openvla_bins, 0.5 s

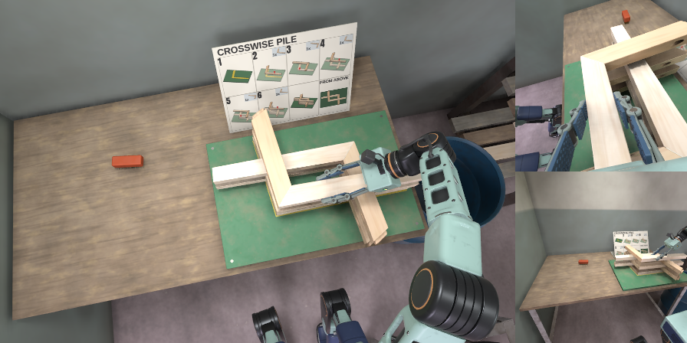R 189 45 922, -70 32 64, -18 -95 27, 50. Base. Camera 1061, -2 -28 -96

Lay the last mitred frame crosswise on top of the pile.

129 131 138 128 129 128 74 128 128 128
